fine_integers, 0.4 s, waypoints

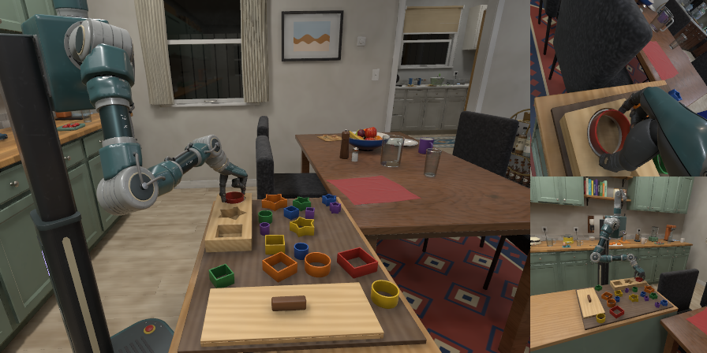R 403 -173 68, 0 -1 -100, 100 -1 0, 48, tips 15 3 124, 14 88 125, 6 45 63, -10 43 56, -22 41 51. Base. Camera -205 -971 492, 65 68 -34, 72 -70 -2
40340,-17325,6819,22269,22072,-46,4839,1510,273,12447,1439,8768,12540,605,4457,6301,-1036,4326,5558,-2187,4138,5089,0,0,0

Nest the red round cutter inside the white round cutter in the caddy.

40165,-18212,8159,22318,22043,-40,4985,1506,278,12448,1438,9069,12542,605,4357,6601,-1036,4226,5758,-2187,4038,5189,5,3,3
